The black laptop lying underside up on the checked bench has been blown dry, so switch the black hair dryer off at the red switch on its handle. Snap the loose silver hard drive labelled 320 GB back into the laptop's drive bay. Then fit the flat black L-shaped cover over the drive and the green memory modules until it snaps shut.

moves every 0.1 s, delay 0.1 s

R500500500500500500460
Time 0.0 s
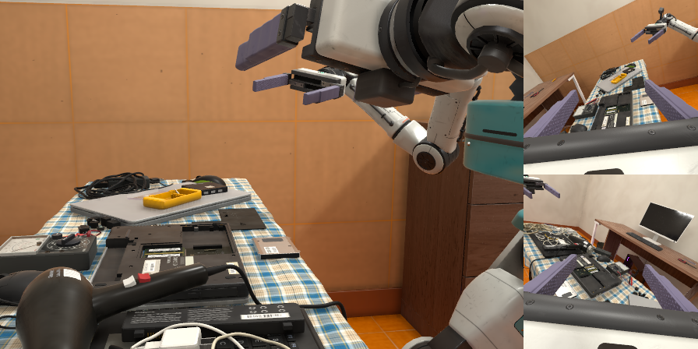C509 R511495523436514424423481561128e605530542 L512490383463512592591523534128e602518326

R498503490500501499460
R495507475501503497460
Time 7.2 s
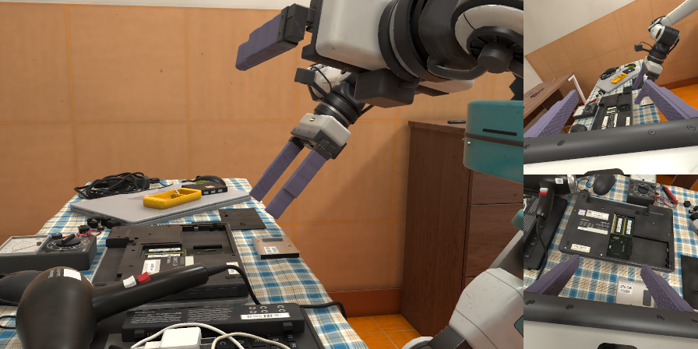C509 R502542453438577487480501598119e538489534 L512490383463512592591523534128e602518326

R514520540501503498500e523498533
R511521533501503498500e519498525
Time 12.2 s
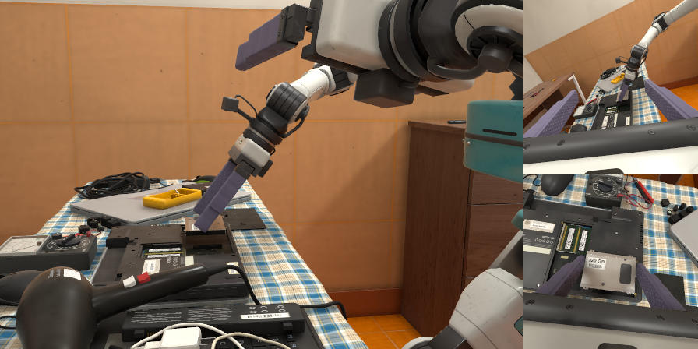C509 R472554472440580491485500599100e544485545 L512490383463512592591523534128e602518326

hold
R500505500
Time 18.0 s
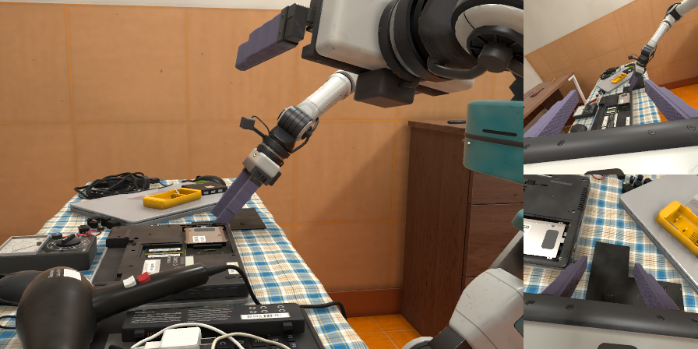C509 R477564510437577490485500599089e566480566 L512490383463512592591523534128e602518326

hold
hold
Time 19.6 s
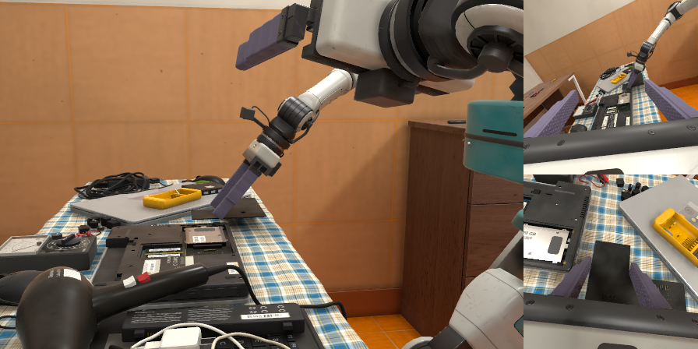C509 R476557509437577490485500599074e567478567 L512490383463512592591523534128e602518326

R491490457e470508479
R489499451e464510472
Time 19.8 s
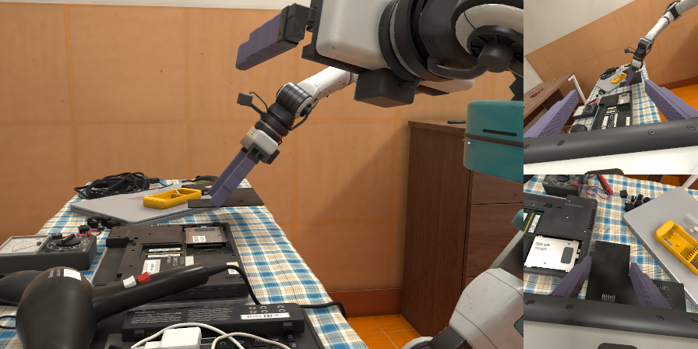C509 R475551503437577490485500599074e563478565 L512490383463512592591523534128e602518326

R489503450e466513469
R490504450e468513466
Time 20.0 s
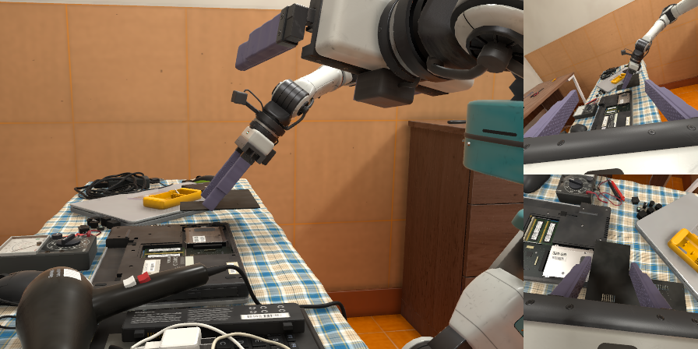C509 R472550492437577491485500599074e555480559 L512490383463512592591523534128e602518326

R490504451e470511464
R490504451
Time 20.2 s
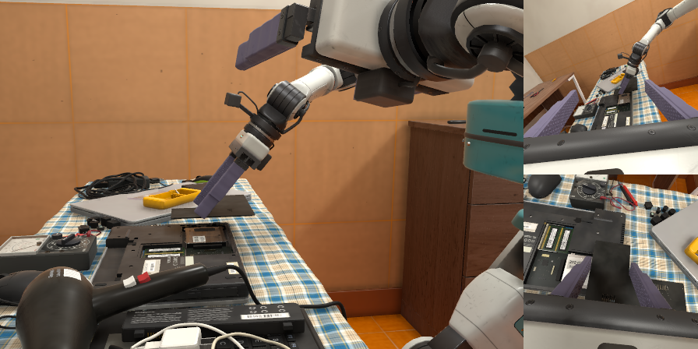C509 R470551481437577491485500599074e548483551 L512490383463512592591523534128e602518326

R490504452
R491504456
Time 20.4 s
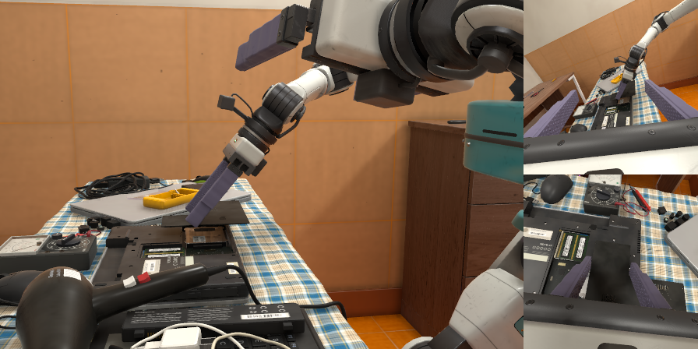C509 R468552470437577491485500599074e542485543 L512490383463512592591523534128e602519326

R492503461
R494502467
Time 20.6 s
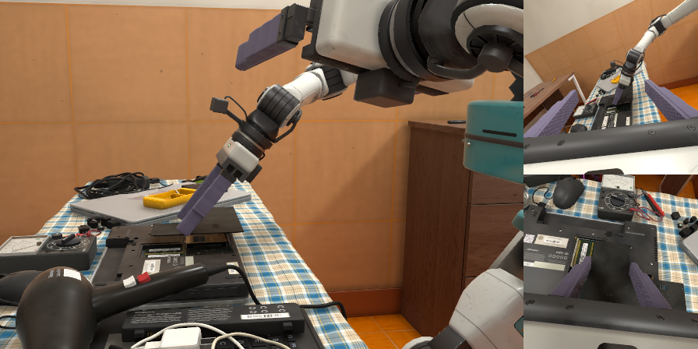C509 R466553460437577491485500599074e537488534 L512490383463512592591523534128e602518326

R495502475
R497501487
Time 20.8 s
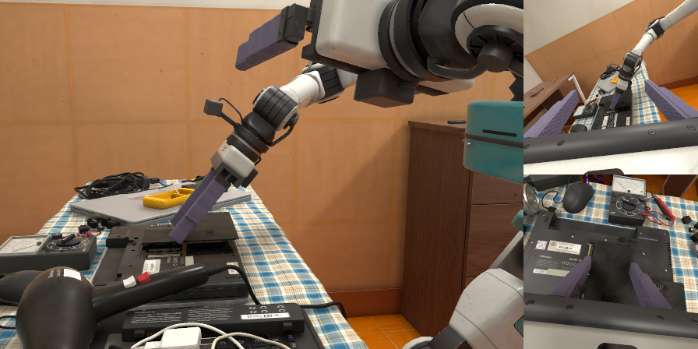C509 R464554452437577491485500599074e535489527 L512490383463512592591523534128e602518326

R499500496
hold
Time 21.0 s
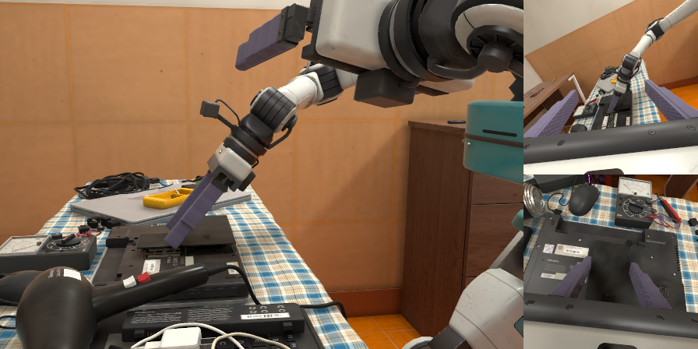C509 R463554449437577491485500599074e534490524 L512490383463512592591523534128e602518326

hold
R501504500
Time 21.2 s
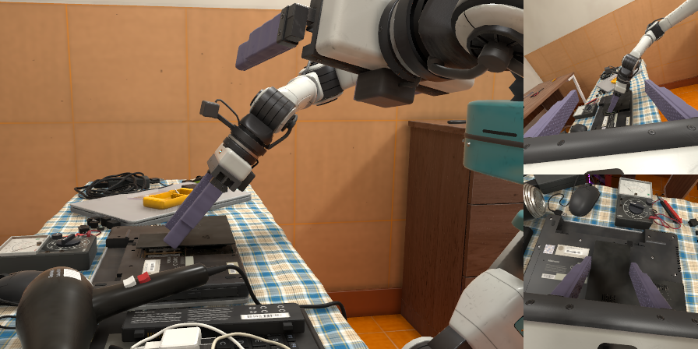C509 R463554449437577490485500599074e534490524 L512490383463512592591523534128e602518326

R501507500
R501506500
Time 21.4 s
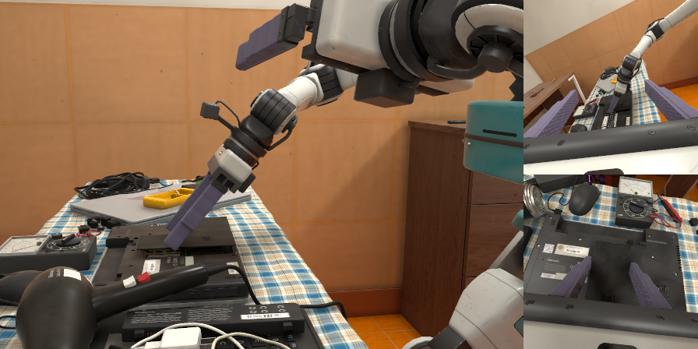C509 R463555449437577490485500599074e534490524 L512490383463512592591523534128e602518326

R500505500
R500504500e499498499
